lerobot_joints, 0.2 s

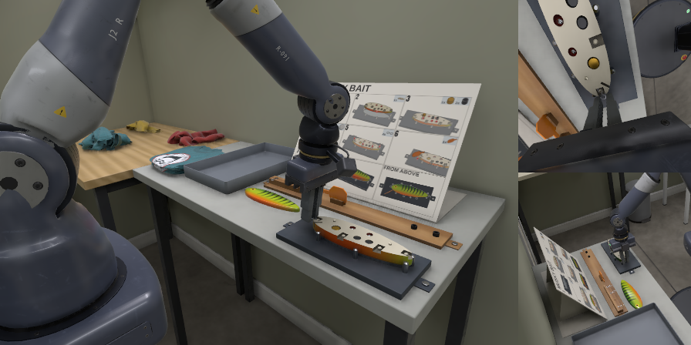R joints 15 41 94 10 46 69, 478 -83 43, 0 13 -99, -100 3 0, 10. Torso joints 524. Base. Camera 40 -438 332, 62 71 -33, 74 -67 -6
{"j1.pos": 15.3, "j2.pos": 41.4, "j3.pos": 94.4, "j4.pos": 10.5, "j5.pos": 46.4, "j6.pos": 69.0, "grip.pos": 9, "t1.pos": 524.0, "forward.pos": 0.0, "left.pos": 0.0, "turn_left.pos": 0.0}

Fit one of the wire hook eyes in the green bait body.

{"j1.pos": 17.0, "j2.pos": 42.1, "j3.pos": 93.5, "j4.pos": 14.6, "j5.pos": 48.4, "j6.pos": 64.6, "grip.pos": 7, "t1.pos": 523.9, "forward.pos": 0.0, "left.pos": 0.0, "turn_left.pos": 0.0}
